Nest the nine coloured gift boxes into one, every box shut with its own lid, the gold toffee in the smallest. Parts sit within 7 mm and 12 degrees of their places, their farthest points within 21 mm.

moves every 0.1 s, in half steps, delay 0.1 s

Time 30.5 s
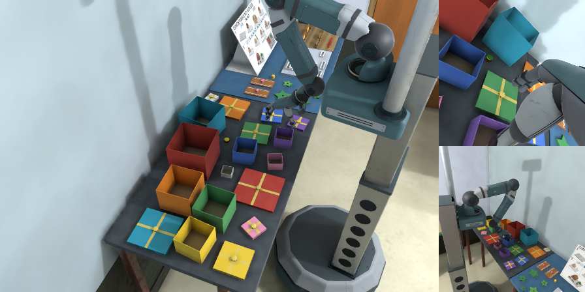C545 R553764543500600499415500552096t515488623i521606624m504606625e544634554

hold
Rt500499499i500502499
Rt500492497i500509496m500505498
Rt498485492i500516491m500514492
Rt499480487i500524484m500517488
Rt500483487i500518486m500516487
Ri500512489m500512490
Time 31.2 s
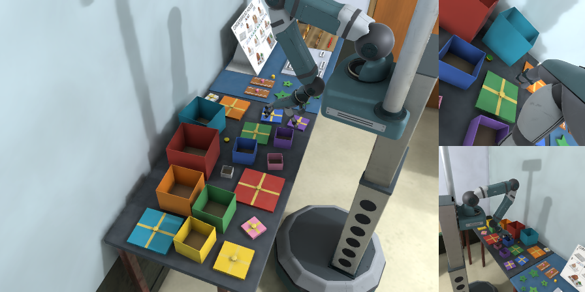C545 R553764543500600499415500552096t514475617i521619618m504617619e544634554

Rt501495495i500504494m500508493
Rt501497497
Rt499499499
Rt487511508m500501500
Rt487520512
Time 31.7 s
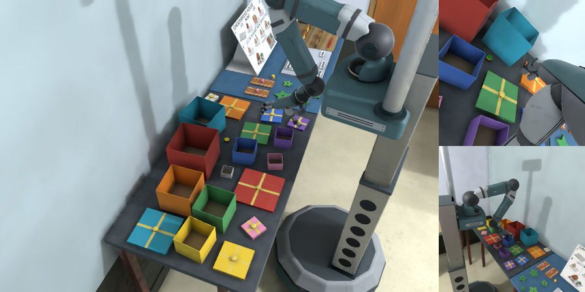C545 R553764543500600499415500552096t515464607i521629607m504630608e544634554

Rt488522512
Rt494523509
Rt499533508
Rt503541506
Rt505539503
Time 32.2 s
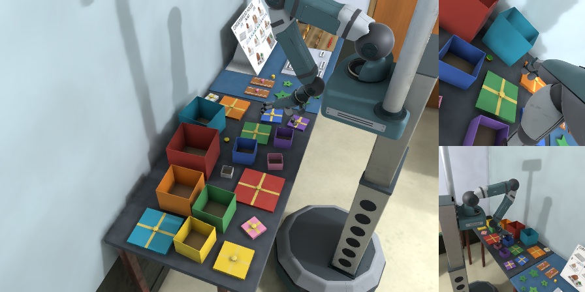C545 R553764543500600499415500552096t500500624i521629607m504631608e544634554

hold
hold
R495498494500496497500t501503500
R489496488500490494500t500497501
R482494481500482492500t500497500
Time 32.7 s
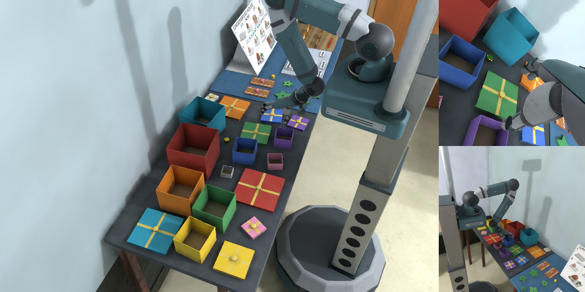C545 R553764543500600499414501551082t505532626i521629607m504631608e543633553

R474492475502476490500
R466490469502470487500t500501500
R462490464502466485500t500503500
R459488461502466485500
R459488461502466485500t500501500
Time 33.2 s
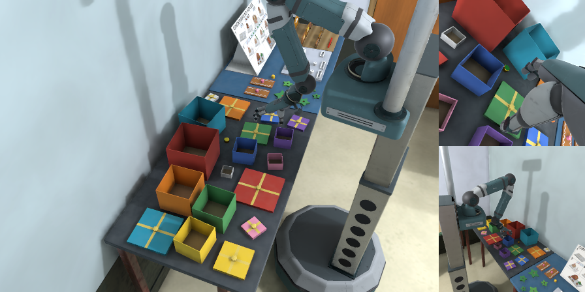C545 R546762536510599502405509530084t505531626i521629607m504631608e541624542

R458488460502466485500t500499500
R455486460504466483500t500498500
R454486458504466483500
R452486457504466483500
R452486457504466483500
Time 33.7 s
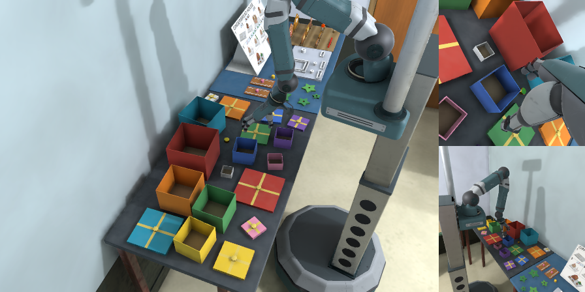C545 R536759527523597511403523500084t505531626i521629607m504631608e542613527

R450486457504466483500t500501500
R448486455504466483500
R447486454504466483500
R446486452504466483500
R446486452505468485500t500499500
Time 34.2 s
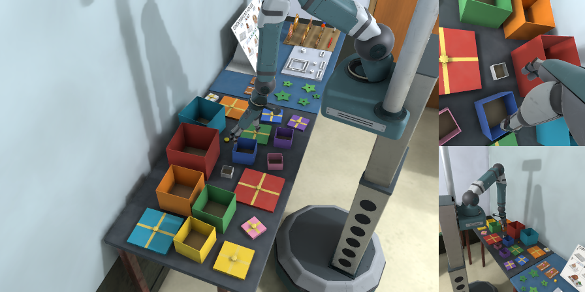C545 R523755516533592523412538472084t505531626i521629607m504631608e544608515

R443484452503468486500
R441484451504466483500
R440484449504466483500
R440486449504468483500
R444486454502470485500
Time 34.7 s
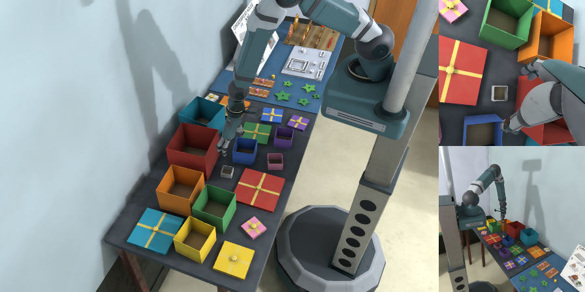C545 R508751504537585537431552449085t505530626i521629607m504631608e543610505

R451488461503474486500
R462490470502480490500
R473494479502488493500
R486496491502494496500
R494498497
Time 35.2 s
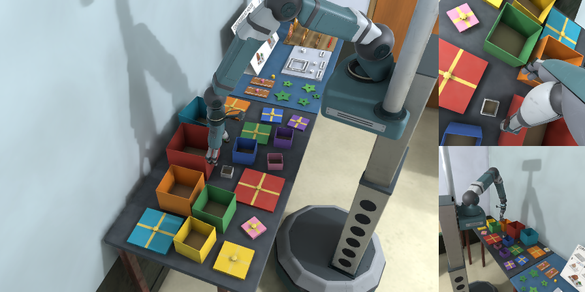C545 R496748495537580547450560438085t505530626i521629607m504631608e540617499

hold
hold
B500500502
R501500501500500500500 B500500510
B500500521
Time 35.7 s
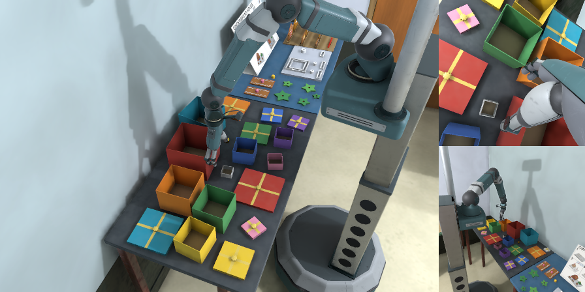C545 R496748494537580547451560437085t505530626i521629607m504631608e540617499

R501500499 B500500533
R500500497 B500500542
R500500497 B500500552
B500500560
R501500499 B500500568
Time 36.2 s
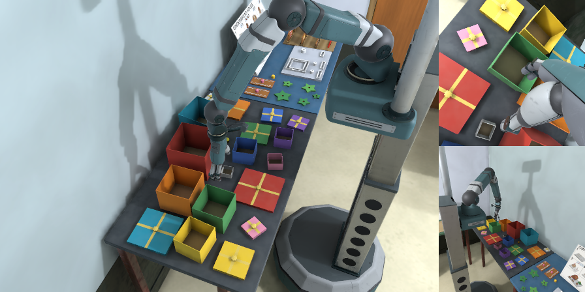C545 R499748475530580552461560431085t505530626i521629607m504631608e541617488

B500500574
B500500578
B500500581
B500500582
B500500583
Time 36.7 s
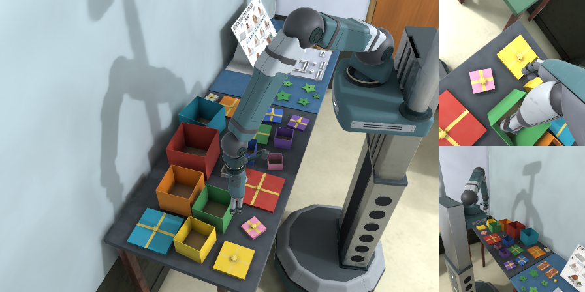C545 R511748441514580559481560423085t505530626i521629607m504631608e548617465

R501498499 B500500581
B500500577
B500500573
R499500501 B500500567
B500500559
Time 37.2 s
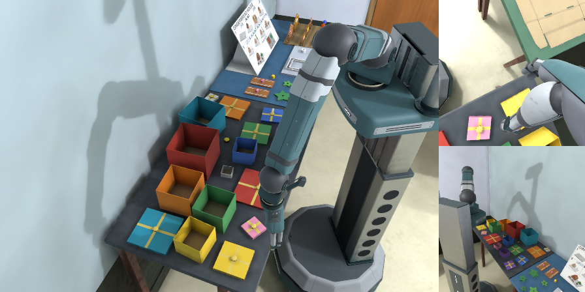C545 R534748411497580560504560420085t505530626i521629607m504631608e562617444

R499500501 B500500550
B500500541
R497500503 B500500531
B500500520
hold
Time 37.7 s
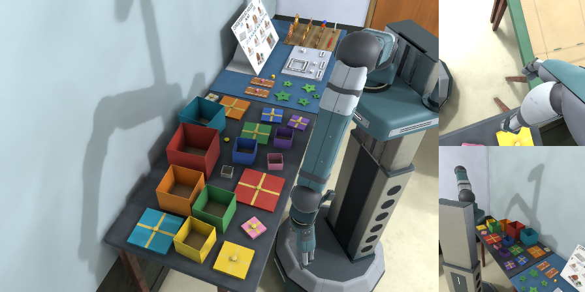C545 R549748397488580559516560422085t505530626i521629607m504631608e573617434

R499500501 B508500502
B522500499
B539500500
B550500500
R494502500 B555500500
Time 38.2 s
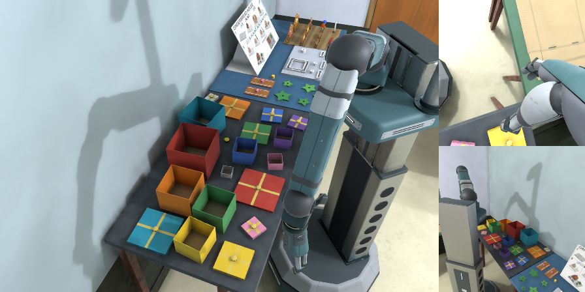C545 R540747393487580559517560422085t505530626i521629607m504631608e567617431

B552500500
B543500500
B528500500
B512500500
B502500496
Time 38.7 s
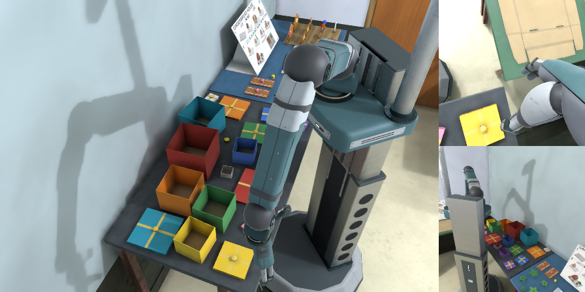C545 R518748386488580559517560422085t505530626i521629607m504631608e544617423

B499500488
B499500478
R494502500 B500500468
B500500460
R500500503 B500500453
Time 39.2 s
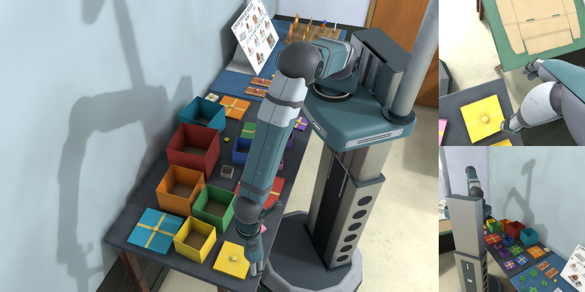C545 R511748392492580560511560421085t505530626i521629607m504631608e540617426

B500500447
R499500501 B500500440
B500500434
B500500428
R500498503 B500500424
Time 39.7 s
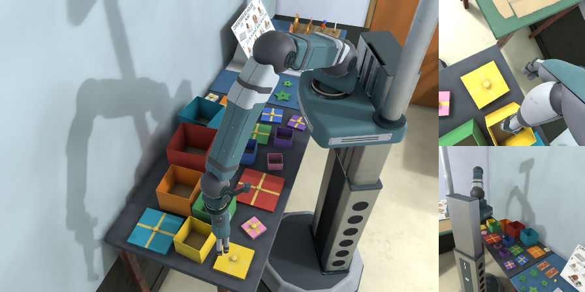C545 R492748413505580560494560420085t505530626i521629607m504631608e527617439

B500500420
B500500418
B500500416
B500500414
B500500414
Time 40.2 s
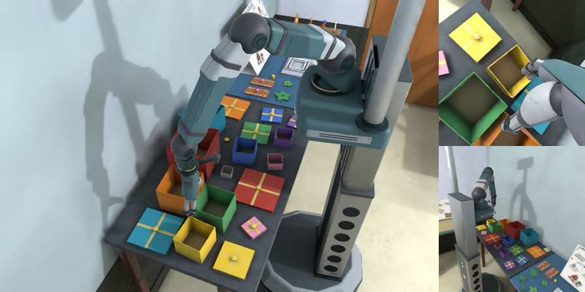C545 R473748447522580556471560426085t505530626i521629607m504631608e515617461

B500500415
B500500416
B500500419
B500500423
B500500427
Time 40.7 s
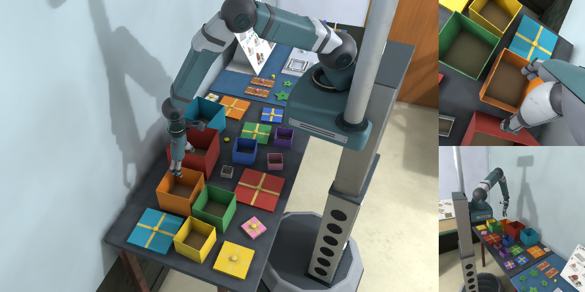C545 R465748486538580547450560438085t505530626i521629607m504631608e509617487

B500500432
B500500438
B500500445
B500500452
R500500497 B500500459
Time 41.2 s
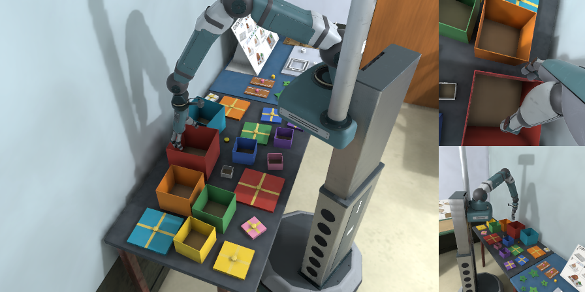C545 R467748517548580537437560451085t505530626i521629607m504631608e510617509

B500500467
B500500476
B500500485
R500500497 B500500493
hold
